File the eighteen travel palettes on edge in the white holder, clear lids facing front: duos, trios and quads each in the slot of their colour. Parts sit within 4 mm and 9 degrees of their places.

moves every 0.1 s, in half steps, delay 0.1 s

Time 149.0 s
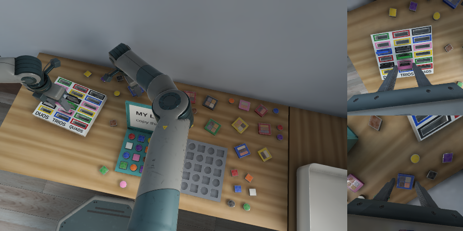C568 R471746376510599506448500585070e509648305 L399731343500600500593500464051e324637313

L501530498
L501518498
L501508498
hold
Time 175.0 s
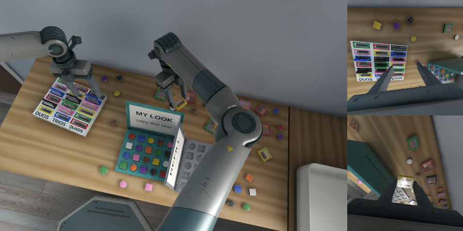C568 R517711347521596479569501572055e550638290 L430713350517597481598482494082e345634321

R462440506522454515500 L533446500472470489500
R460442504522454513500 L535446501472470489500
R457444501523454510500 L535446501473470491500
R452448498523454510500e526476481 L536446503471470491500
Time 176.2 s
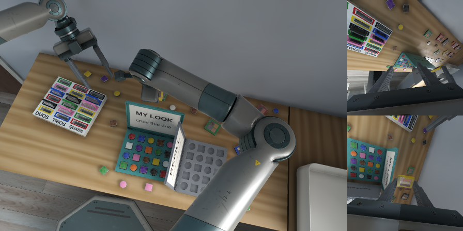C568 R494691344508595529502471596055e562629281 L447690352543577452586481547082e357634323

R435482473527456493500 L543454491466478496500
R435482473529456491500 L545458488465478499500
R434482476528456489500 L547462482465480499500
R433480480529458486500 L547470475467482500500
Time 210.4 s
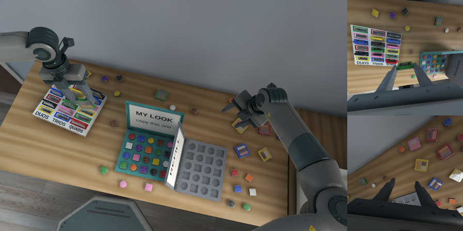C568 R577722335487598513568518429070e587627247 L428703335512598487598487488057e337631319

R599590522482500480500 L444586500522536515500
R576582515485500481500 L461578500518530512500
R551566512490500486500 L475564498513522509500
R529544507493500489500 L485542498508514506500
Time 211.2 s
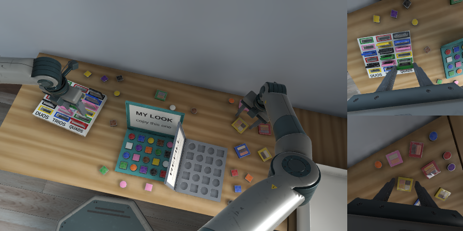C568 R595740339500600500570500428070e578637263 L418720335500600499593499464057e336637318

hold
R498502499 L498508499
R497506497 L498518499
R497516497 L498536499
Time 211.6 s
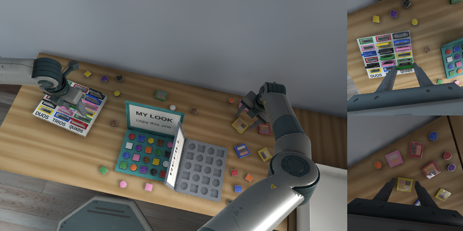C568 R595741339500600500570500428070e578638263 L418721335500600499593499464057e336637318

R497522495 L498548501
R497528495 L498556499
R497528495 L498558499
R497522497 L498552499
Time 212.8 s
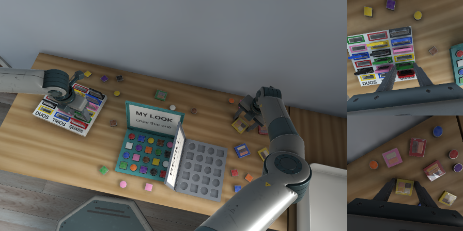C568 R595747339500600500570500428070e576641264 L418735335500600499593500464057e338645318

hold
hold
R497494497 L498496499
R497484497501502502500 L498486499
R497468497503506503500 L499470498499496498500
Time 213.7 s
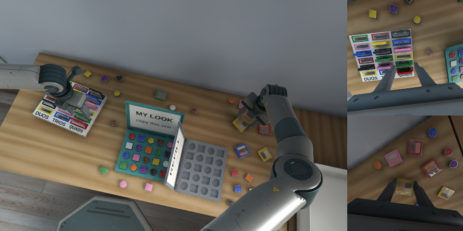C568 R594739338496600503564505424057e579638261 L420727335502600498595498470065e337642318

R455384485510538530500 L558396491488456485500e517460510
R442388482509540533500 L572402490486452485500
R429398479507540533500 L586410488486452485500
R417406474505540536500 L594416488484452486500
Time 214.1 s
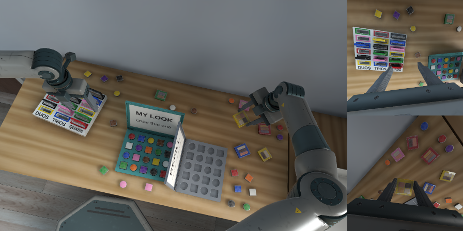C568 R586720336480597511543519412057e587629247 L430710334512599493599488497088e340635320

R406418471503540536500e527474435 L600424487484452486500e540488512
R397426469501540537500 L604430486482452486500e560482515
R390436467499538537500 L608434485480452487500
R386444466498538540500 L610438486478452487500
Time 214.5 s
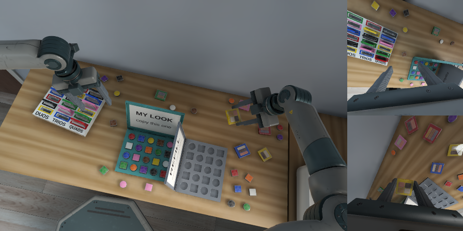C568 R571708332466592519519526405057e592625236 L446698332521597488595482524088e349632322

R383452464498538540500 L612442485478452487500
R381460465496536540500 L612444485478452487500
R379462465496536540500 L612444485477454490500
R377464464495534543500 L612444485475454490500
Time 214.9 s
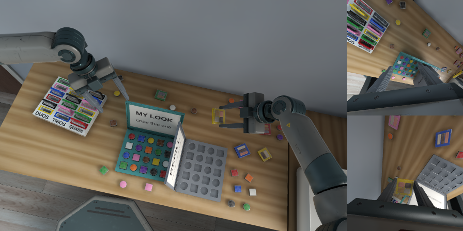C568 R554702326452584526494526404057e594625226 L464690331531594483585481550088e360631324

R377466464493532543500 L614446485473456491500e582494504
R379466465491532544500 L616448484473456491500e581490502
R378462470489530544500e506506476 L615452483473456491500
R379460473489530544500e503506481 L615456481471456491500
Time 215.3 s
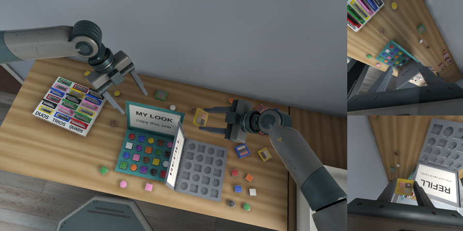C568 R538698322441574531474519405057e595626221 L480683329538590479572486568088e369629325

R382454483488526542500 L616464476471458491500
R386452492489524538500 L613478473471460493500
R403452502492518531500 L602494471476468494500
R421456508493512522500 L588504471482476494500
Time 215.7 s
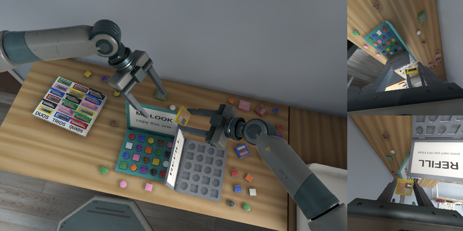C568 R518690320430561537457504410057e596627218 L500678325548584474552497585088e385629324

R448468507 L560508476489484497500
R466478505 L537506482495492497465
hold
R490492501
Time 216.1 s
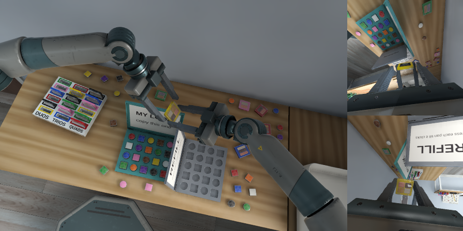C568 R512687321428558538454500411057e595626221 L508679322550582473547500588057e391631323

hold
hold
L501500498500498500494
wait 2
L499500496
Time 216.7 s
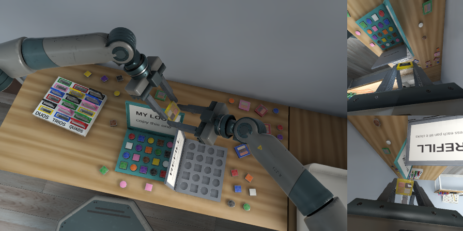C568 R512686321427558537454500411057e595626221 L508679323550582473546501589057e391631323

hold
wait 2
R494496500500502500511
hold
hold
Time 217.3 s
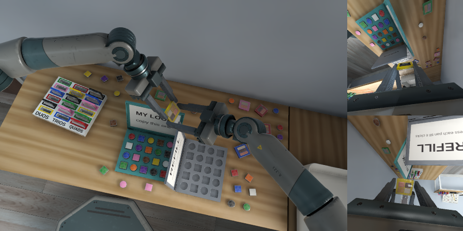C568 R511686321427558537454500411068e595626221 L508679322551582473546501589057e391631323

L498498499
R503498495500500500518 L492496502502502499500
R510496491 L481492507
R525498485497502497500 L460486514506508500500
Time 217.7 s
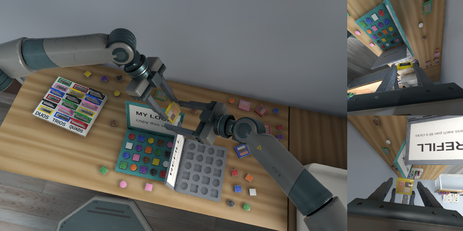C568 R512686321428558538454500411086e596626220 L508679323550582474546500589057e390631323

R544502478492504494500 L438482522511514501500
R563508473487506491500 L414484526517522502500
R581518471480510487500 L396490531524530504500
R594528472475512484500e501498481 L388498529528538505500e430482508
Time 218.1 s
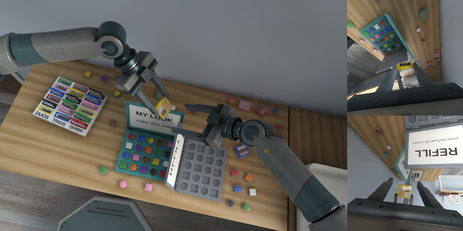C568 R520687317431562536451497413086e596626215 L497677327547585476554494584057e382630324

R600540472470516481500e502494483 L383506528531542507500e430480508
R603550475470518479482 L381514527529544509500
R602556480469518477500 L380518525529544509500
R601560482469520475500 L380522523527546509500
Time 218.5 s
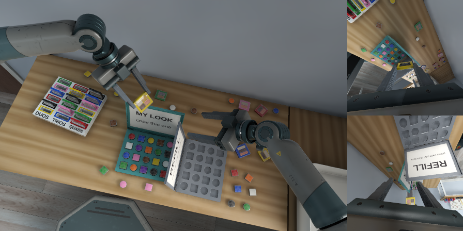C568 R536695314441574531443489418086e597626212 L479679331539590480572484567057e370627325

R599562485469520475500 L380524523527546509500
R599564483471522475500 L379526521525546510500
R599566483473522474500 L379528521525546510500
R599566485473524474500 L381530520524546512500e430496491
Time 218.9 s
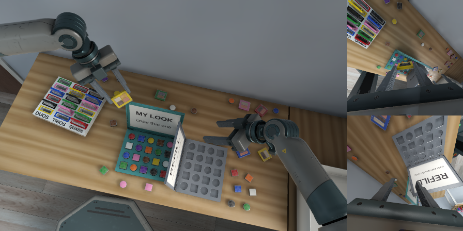C568 R552705312454586524433484427068e596626214 L461683335530594485587479545057e358627324

R599564485475524474500e494498533 L383534520522548513500
R599564485474524472500e494494534 L386538521522548513500
R599564485476524471500 L390546520520548513500
R597566485476524471500 L393554519518548514500
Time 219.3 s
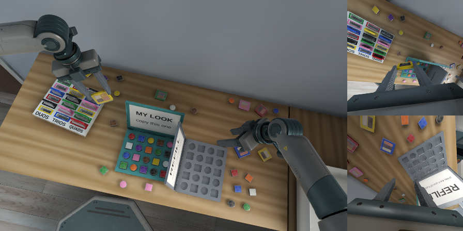C568 R567715310469594516422485439068e596625218 L443689338521597490596481519057e347627322

R595568486478526471500 L399564518518548514500
R591574485478526471500 L407574516517550516500
R585578486480526470500 L419586515517550516500
R575578487482524472500 L433594511515548517500
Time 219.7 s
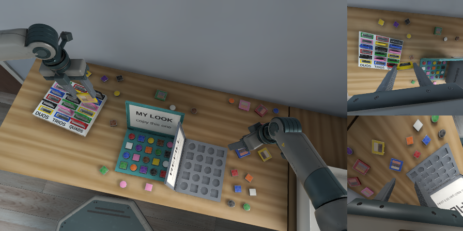C568 R580725308483598509414490450068e595626222 L430699341512599494599487494057e341630320

R562574490485520475500 L449598509512546515500
R544562493488516478500e487510553 L462594506510540514500e506536498
R530548494492512484500e489508544 L476580502507530511500e513530501
R515530496e491506535 L485558500506520507500
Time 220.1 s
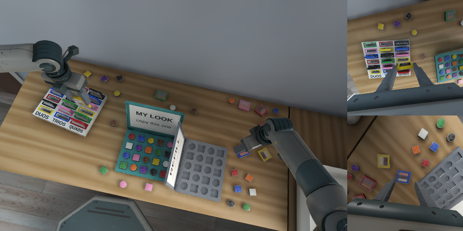C568 R591738307498600501408498461068e593628231 L422715343502600498595497469057e339637319

R507516496498504494500
L496514499502506501500
hold
L499500498
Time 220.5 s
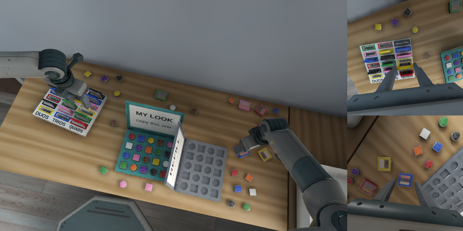C568 R592740307500600501407500463068e593628233 L421720343501600500593499464057e340638319

hold
hold
R498502499 L498506499
R497508497 L496518499
R497516497 L496536499500498500500
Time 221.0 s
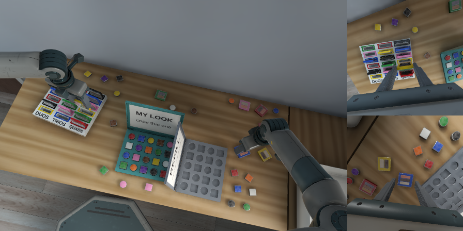C568 R592741307500600501407500463068e592629233 L421721343501600500593499464057e340639319

R499524496 L496550499
R499528498498500501500 L498556499
R498528499 L497556497
R498522499 L497552497
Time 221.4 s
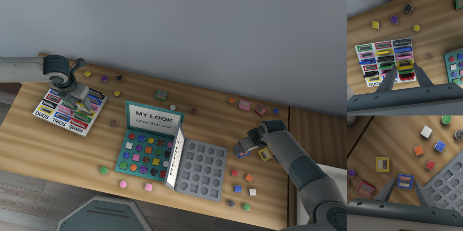C568 R592745306500600500407500463068e592630234 L421728343500600500593499464057e340642319

R498514499 L498542499
L498530499
hold
hold
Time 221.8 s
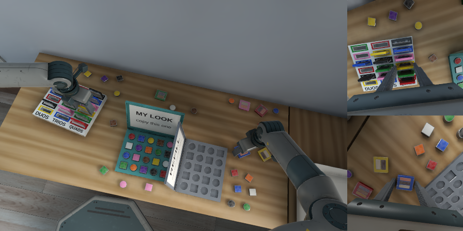C568 R592747306500600500407500463068e591631236 L421735343500600500593500464057e341647318

R498498499
R498498499499500498476 L499500498500500500510
L499500498500500500508
hold
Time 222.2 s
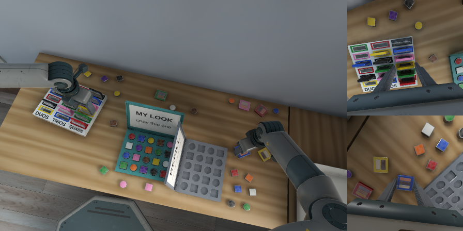C568 R592747306500600500407500463055e591631236 L421735343500600500593500464065e341647318

hold
R499496498
R499486498502498501500 L498490499
R499472498502494501500 L499482498
R498446499505486503500 L501466498498496499500
R495424497507478504500 L505452497497492497500e502472506
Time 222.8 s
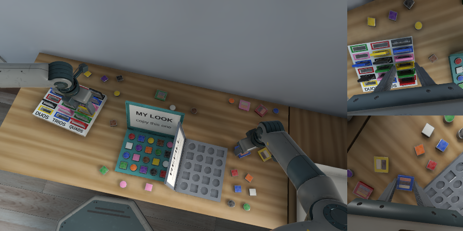C568 R592745307500600500408500461055e592630234 L421734343500600500593500465065e341647318

R495404497510468508500 L514436496492486494500
R493392498513462509500 L523426494490480492500
R487386499515456511500 L535424491485476489500
R482384501517454510500 L545424490484472488517
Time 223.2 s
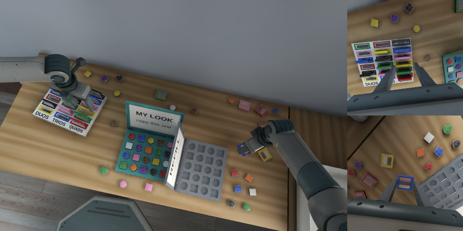C568 R591731306496600505416499446055e595627224 L424724342503600496596496472065e341641319

R473386501519452510500 L553430490480470489500
R464388503518452508500e505482449 L560432491480468489500
R453394504520452507500e505486455 L565436487479468489500
R443400504520452505500e503486464 L567440487479468489500
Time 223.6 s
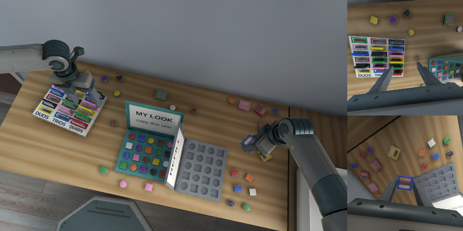C568 R587714307489598513432502427055e596624214 L432713341511599487599488489082e345639321

R431408505522454505500 L571444486479468489500
R421416508522454505500 L571446488477468490500
R411426509524454504500 L571446488477470490500
R403438509523454502500 L573446487475470492500
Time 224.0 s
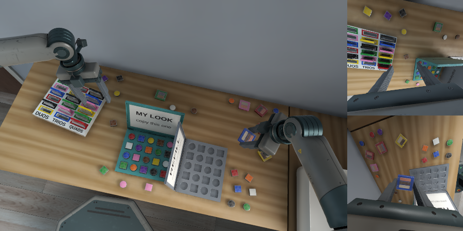C568 R577700308482596521452510413055e597623209 L443705339519596478598482508082e352638322

R395448509525454502500 L573446487475470492500
R391460510525454502500 L573446485475470492500e554490509
R387470511527456501500 L573446485476470494500
R385478509527456501500 L573448487474470494500
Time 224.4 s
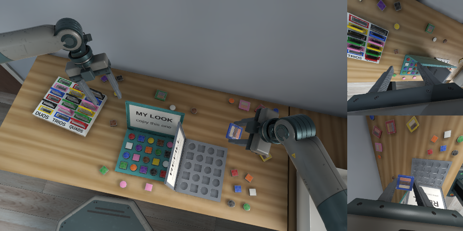C568 R562693310475593528475522406055e597623208 L455697338527591470595480526082e359637323

R383482512529456499500 L575448485474472494500
R383486512531456498500 L573448487472472495500
R383490512530458496500 L575448485472472497500
R383490510530458496500e497492528 L574450483470472497500
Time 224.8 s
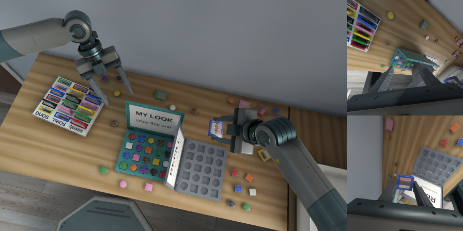C568 R544691312469588535497536407055e597623209 L467689336535586462589483543082e368636324

R381490510532458496500e496488534 L576452480470472497500
R381490510532460496500e496490540 L575456477470474497500
R381490512533460493500 L575464470471476499500
R384490514533460493500 L574472466473478499500
